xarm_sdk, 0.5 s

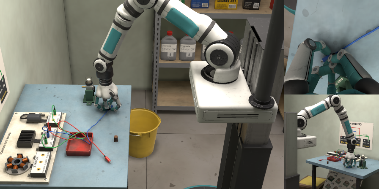R 521 -183 1, -8 4 -100, 89 -45 -8, 18, tips 0 -17 133, -16 4 116, 10 14 133, -10 14 133, 20 8 91. Base. Camera 377 1340 1145, -1 -82 -57, -100 0 1
arm.set_servo_cartesian([520.9, -182.8, 0.6, -175.1, 0.0, 63.2])
arm.set_gripper_position(95)
arm.move_thumb(0.0, -16.7, 132.8)
arm.move_index(-15.7, 4.3, 115.9)
arm.move_middle(10.0, 13.8, 132.6)
arm.move_ring(-9.8, 13.7, 132.6)
arm.move_little(20.3, 8.0, 90.7)
base.move(0.0, 0.0, 0.0)

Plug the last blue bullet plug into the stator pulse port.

arm.set_servo_cartesian([520.7, -182.9, -2.0, -175.2, 0.0, 63.2])
arm.set_gripper_position(15)
arm.move_thumb(0.0, -6.6, 134.8)
arm.move_index(-21.4, 6.8, 103.5)
arm.move_middle(6.1, 8.0, 132.9)
arm.move_ring(-5.8, 7.9, 132.8)
arm.move_little(20.5, 6.8, 94.3)
